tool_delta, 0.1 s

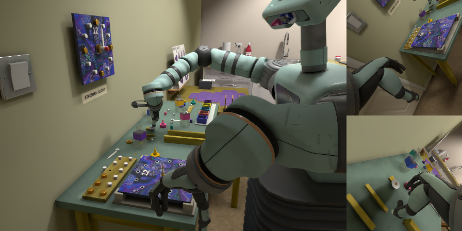R -87 394 983, 0 100 0, 7 0 100, 22, tips 13 15 90, 13 64 91, 5 37 62. L 11 287 307, 1 100 0, 81 0 -58, 66, tips 12 0 104, 17 -79 105, 3 -79 105. Base. Camera 430, 0 34 94, 100 1 0

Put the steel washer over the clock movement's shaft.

R513524506500501505501t500500500i500500500m500500501 L500500500500500500501t500500500i500500500m500500500 B500500500
